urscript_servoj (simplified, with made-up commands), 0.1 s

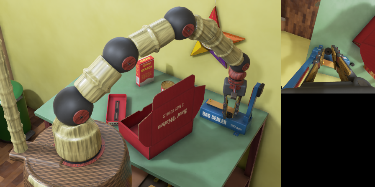R joints 45 53 15 69 1 43 -48, 537 -506 146, 0 1 -100, -4 100 1, 26. Torso joints 456. Base. Camera -898 -463 1425, 74 19 -64, 24 -97 -1
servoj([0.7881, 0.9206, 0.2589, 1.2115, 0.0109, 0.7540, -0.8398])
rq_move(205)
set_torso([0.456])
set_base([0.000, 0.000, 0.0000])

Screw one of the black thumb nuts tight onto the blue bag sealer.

servoj([0.7647, 1.0010, 0.2084, 1.0960, 0.0082, 0.8418, -0.9884])
rq_move(220)
set_base([0.000, 0.000, -0.0001])
